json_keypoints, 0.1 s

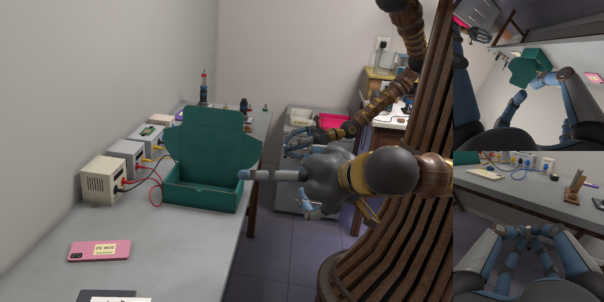R 288 -456 771, 92 -24 -31, -38 -73 -57, 19, tips 0 -20 179, 19 0 179, 0 19 178, -18 0 179. L 702 234 1039, -4 -84 -53, 26 51 -82, 17, tips 0 19 163, 146 0 157, 0 -18 163, -146 0 158. Base. Camera 1182 877 1465, -38 -83 -42, -92 39 5
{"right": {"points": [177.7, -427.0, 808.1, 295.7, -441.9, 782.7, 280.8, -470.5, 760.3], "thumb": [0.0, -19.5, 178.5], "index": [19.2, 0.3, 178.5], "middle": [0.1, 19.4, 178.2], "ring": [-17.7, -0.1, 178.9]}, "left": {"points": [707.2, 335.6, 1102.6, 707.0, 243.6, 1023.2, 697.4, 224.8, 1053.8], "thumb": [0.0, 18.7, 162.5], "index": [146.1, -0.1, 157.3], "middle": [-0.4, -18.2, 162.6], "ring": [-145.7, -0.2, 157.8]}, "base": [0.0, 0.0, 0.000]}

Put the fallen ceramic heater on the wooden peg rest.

{"right": {"points": [194.5, -424.5, 837.7, 311.8, -448.8, 823.8, 303.8, -466.3, 808.7], "thumb": [1.0, -11.5, 174.5], "index": [4.3, -3.7, 169.8], "middle": [-2.5, 8.3, 172.2], "ring": [-5.3, 2.0, 172.4]}, "left": {"points": [707.2, 335.6, 1102.6, 707.2, 243.9, 1023.0, 697.3, 224.7, 1054.1], "thumb": [0.0, 19.0, 162.5], "middle": [-0.4, -18.7, 162.6], "ring": [-145.1, -0.2, 158.4]}, "base": [-0.1, -0.1, 0.000]}
